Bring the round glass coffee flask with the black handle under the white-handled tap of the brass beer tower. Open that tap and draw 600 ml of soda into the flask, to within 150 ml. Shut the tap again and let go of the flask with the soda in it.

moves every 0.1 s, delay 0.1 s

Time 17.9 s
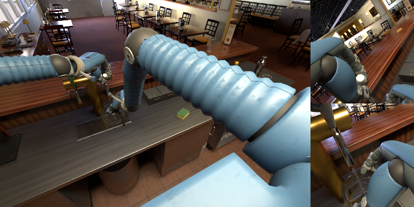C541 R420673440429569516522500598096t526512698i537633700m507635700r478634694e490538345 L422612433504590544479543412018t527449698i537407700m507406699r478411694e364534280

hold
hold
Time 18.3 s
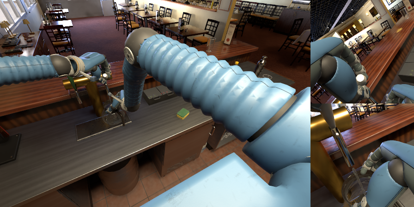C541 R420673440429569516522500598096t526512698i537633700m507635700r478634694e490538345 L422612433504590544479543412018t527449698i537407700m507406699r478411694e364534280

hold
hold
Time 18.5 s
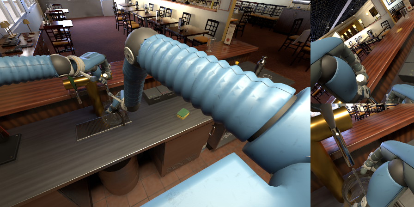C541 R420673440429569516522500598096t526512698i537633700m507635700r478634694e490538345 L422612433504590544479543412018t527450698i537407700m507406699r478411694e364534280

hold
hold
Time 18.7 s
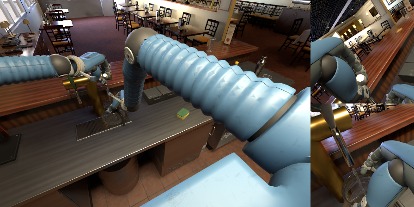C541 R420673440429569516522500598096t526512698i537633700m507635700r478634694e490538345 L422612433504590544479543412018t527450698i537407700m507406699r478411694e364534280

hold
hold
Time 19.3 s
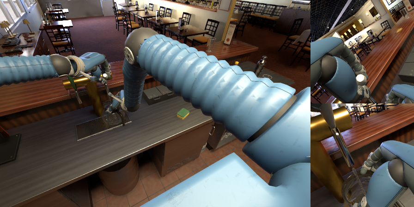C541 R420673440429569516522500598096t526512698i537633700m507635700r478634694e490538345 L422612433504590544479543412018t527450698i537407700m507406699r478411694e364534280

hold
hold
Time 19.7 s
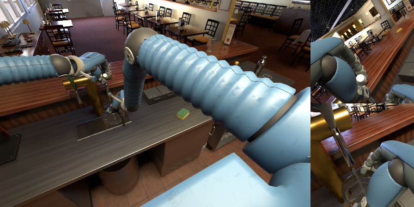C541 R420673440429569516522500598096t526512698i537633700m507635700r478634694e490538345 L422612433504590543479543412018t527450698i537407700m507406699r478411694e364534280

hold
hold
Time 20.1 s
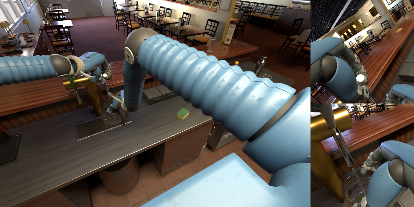C541 R420673440429569516522500598096t526512698i537633700m507635700r478634694e490538345 L422612433504590543479543412018t527450698i537407700m507406699r478411694e364534280

hold
hold
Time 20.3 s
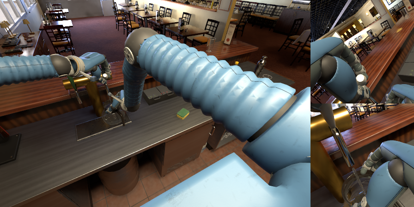C541 R420673440429569516522500598096t526512698i537633700m507635700r478634694e490538345 L422612433504590543479543412018t527450698i537407700m507406699r478411694e364534280

hold
hold
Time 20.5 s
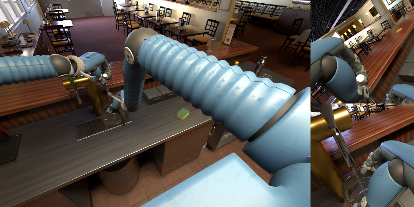C541 R420673440429569516522500598096t526512698i537633700m507635700r478634694e490538345 L422612433504590543479543412018t527450698i537407700m507406699r478411694e364534280

hold
hold
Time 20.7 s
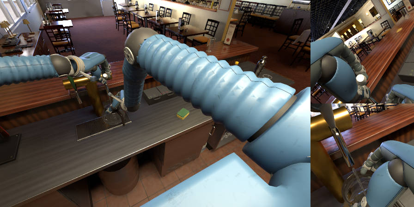C541 R420673440429569516522500598096t526512698i537633700m507635700r478634694e490538345 L422612433504590543479543412018t527450698i537407700m507406699r478411694e364534280

hold
hold
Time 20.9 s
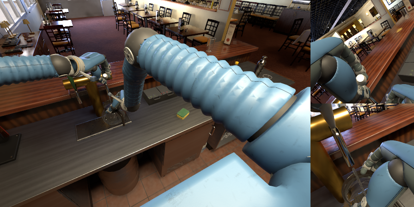C541 R420673440429569516522500598096t526512698i537633700m507635700r478634694e490538345 L422612433504590543479543412018t527450698i537407700m507406699r478411694e364534280

hold
hold
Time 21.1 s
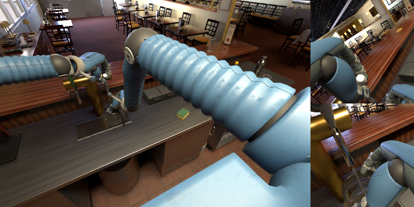C541 R420673440429569516522500598096t526512698i537633700m507635700r478634694e490538345 L422612433504590543479543412018t527450698i537407700m507406699r478411694e364534280

hold
hold
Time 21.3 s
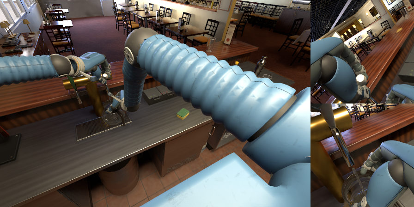C541 R420673440429569516522500598096t526512698i537633700m507635700r478634694e490538345 L422612433504590543479543412018t527450698i537407700m507406699r478411694e364534280

hold
hold
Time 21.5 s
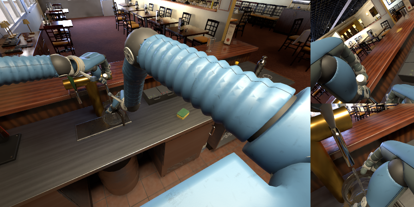C541 R420673440429569516522500598096t526512698i537633700m507635700r478634694e490538345 L422612433504590543479543412018t527450698i537407700m507406699r478411694e364534280

hold
hold
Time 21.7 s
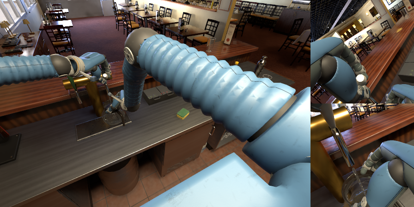C541 R420673440429569516522500598096t526512698i537633700m507635700r478634694e490538345 L422612433504590543479543412018t527450698i537407700m507406699r478411694e364534280

L502501496
hold
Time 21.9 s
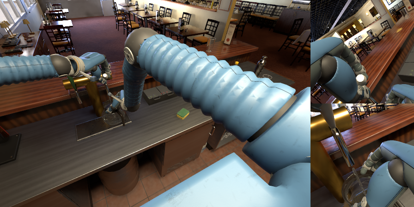C541 R420673440429569516522500598096t526512698i537633700m507635700r478634694e490538345 L422612433504590543479543412018t527450698i537407700m507406699r478411694e364534280

Lt498490497m500502500
hold
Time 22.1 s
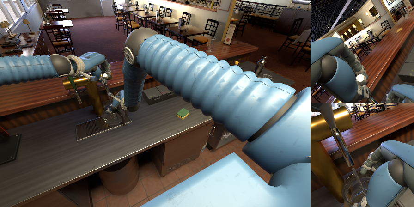C541 R419673440429569516522500598096t526512698i537633700m507635700r478634694e490538345 L422612433504590543479543412018t527450698i537407700m507406699r478411694e364534280

hold
L502501496t499492498i500504499
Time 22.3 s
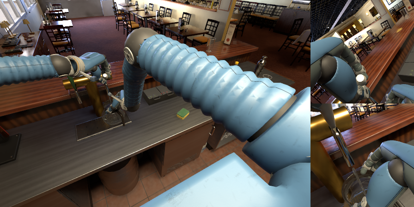C541 R419673440429569516522500598096t526512698i537633700m507635700r478634694e490538345 L422612433504590544479543412018t526449698i537407700m507405699r478411694e364534280

Lt498493498i500503499
hold
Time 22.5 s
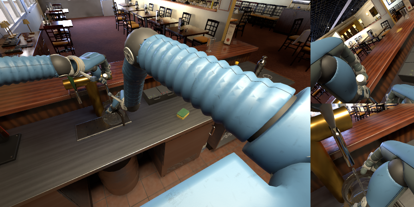C541 R419673440429569516522500598096t526512698i537633700m507635700r478634694e490538345 L422612433504590544479543412018t526450698i537407700m507405699r478411694e364534280

hold
Lt499492498i499504499
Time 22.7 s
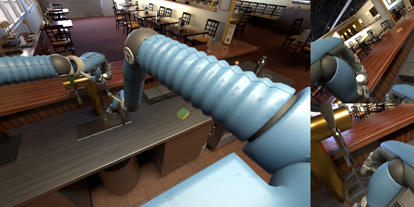C541 R419673440429569516522500598096t526512698i537633700m507635700r478634694e490538345 L422612433504590543479543412018t526450698i537406700m507405699r478411694e364534280

Lt499491498
Li499505499
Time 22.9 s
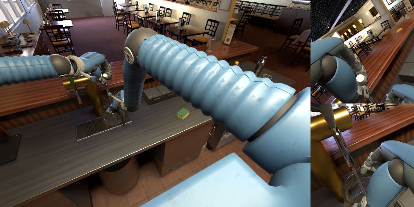C541 R419673440429569516522500598096t526512698i537633700m507635700r478634694e490538345 L422612433504590543479543412018t526450698i537406700m507405699r478411694e364534280

Lt499490497
hold
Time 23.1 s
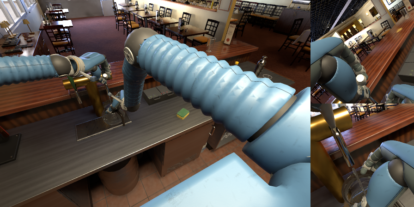C541 R419673440429569516522500598096t526512698i537633700m507635700r478634694e490538345 L422612433504590543479543412018t526449698i537406700m507405699r478411694e364534280

hold
hold
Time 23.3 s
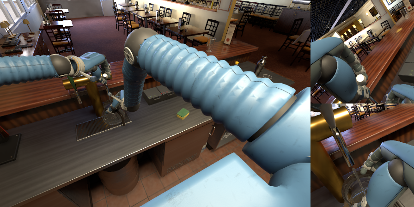C541 R419673440429569516522500598096t526512698i537633700m507635700r478634694e490538345 L422612433504590544479543412018t526449698i537407700m507405699r478411694e364534280

hold
hold
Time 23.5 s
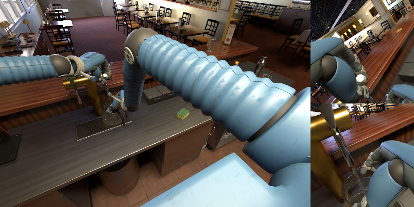C541 R419673440429569516522500598096t526512698i537633700m507635700r478634694e490538345 L422612433504590544479543412018t526449698i537407700m507405699r478411694e364534280

hold
hold
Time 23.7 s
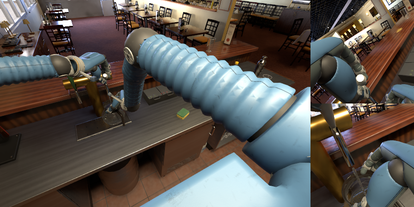C541 R419673440429569516522500598096t526512698i537633700m507635700r478634694e490538345 L422612433504590544479543412018t526449698i537407700m507405699r478411694e364534280

hold
L500498500498500500500t499493498i500503499
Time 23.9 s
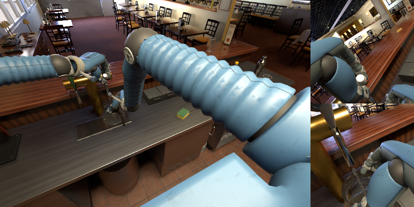C541 R419673440429569516522500598096t526512698i537633700m507635700r478634694e490538345 L422612433504590544479543412018t526449698i537407700m507405699r478411694e364534280

L498494504497501499500t500498500i500501500m500501500
L495492509496501499500t500501500i500499500m500499500r500499500
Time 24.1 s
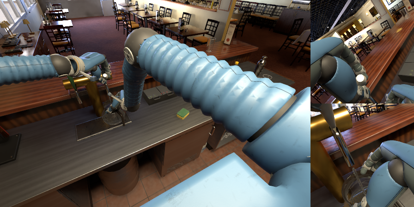C541 R419673440429569516522500598096t526512698i537633700m507635700r478634694e490538345 L422612433504590543479543412018t526450698i537407700m507406699r478411694e364534280

L493490512496501499500t500502500i500497500m500497500r500497500
Rt503510500r499499500 L493489511496500499500t500503500i500496500m500496500r500496500e546460520
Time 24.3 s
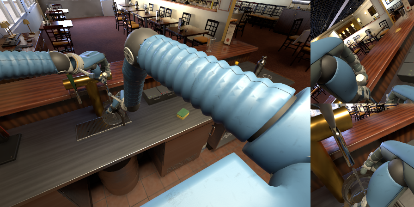C541 R419673440429569516522500598096t526512698i537633700m507635700r478634694e490538345 L421611435506591541478541411020t527452699i537406700m507405699r478411694e367530282

L494487510t500503499i500495500m500495500r500495500e540471517
L496485510500499500500i500493500m500495500r500489500e530489516
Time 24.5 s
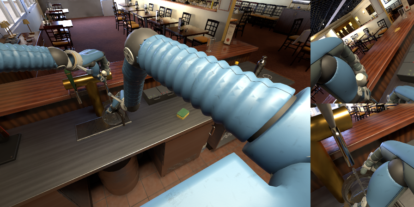C541 R419674440429569516522500598096t527512698i537633700m507635700r477634694e490538345 L419610438507592538478539410027t527455699i537402700m507401699r478407694e376520285

L497487510i500495499r500490500e514512511
L497489509i500498500e500532509
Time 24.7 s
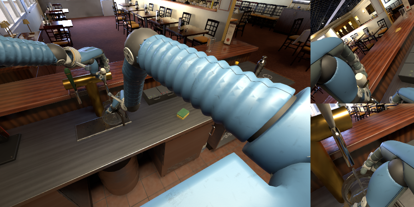C541 R419674440429569516522500598096t527512698i537633700m507635700r477634694e490538345 L418607441507592538478539411033t526457698i537398700m507398699r478399694e379517286

L493492512499498500500t500497500e495549509
L489493516e499556513
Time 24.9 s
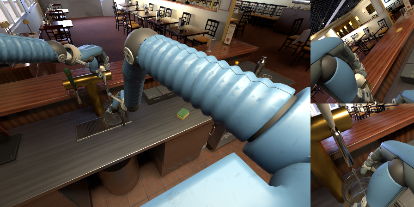C541 R419674440429569516522500598096t527512698i537633700m507635700r477634694e490538345 L417606443507592538478538410033t526457698i537398700m507398699r478397694e378521287

L487494517499499499500t500496500
L489497515499500498500t500496499
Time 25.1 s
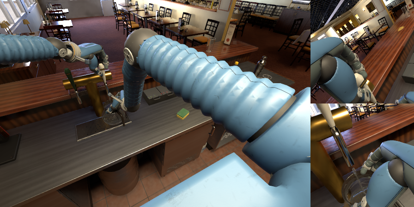C541 R420674440429569516522500598096t527512698i537633700m507635700r477634694e490539345 L415605447506593536479536409031t526455698i537398700m507398699r478397694e378528288

L493498509
hold
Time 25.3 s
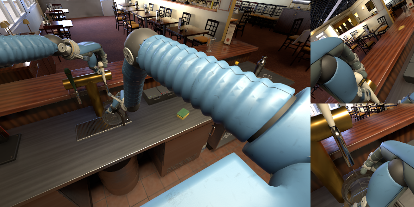C541 R420674440429569516522500598096t527512698i537633700m507635700r477634694e490538345 L414605449507594534479535409032t527455698i537398700m507398699r478397694e379531289

L499498500t499495499
hold
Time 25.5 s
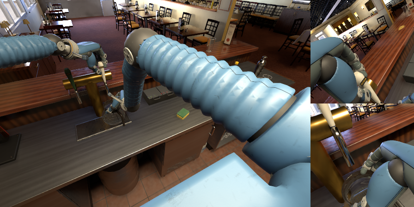C541 R420674440430569516522500598096t527512698i537633700m507635700r477634694e490538345 L413605449508594534479535409033t527457698i537398700m507398699r478397694e379534290

Lt498494499
Lt498493499
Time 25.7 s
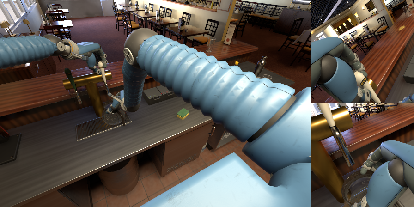C541 R419674440429569516522500598096t526512698i537633700m507635700r477634694e490539345 L413605450508593535479536409033t528457698i537398700m507398699r478397694e379534290

hold
Lt498492499
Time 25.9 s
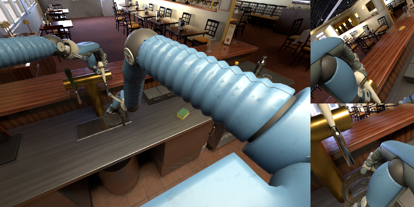C541 R419674440429569516522500598096t526512698i537633700m507635700r477634694e490539345 L413605450508593535480536409033t527457698i537398700m507398699r478397694e379534290

Rt501510500
Lt497491499
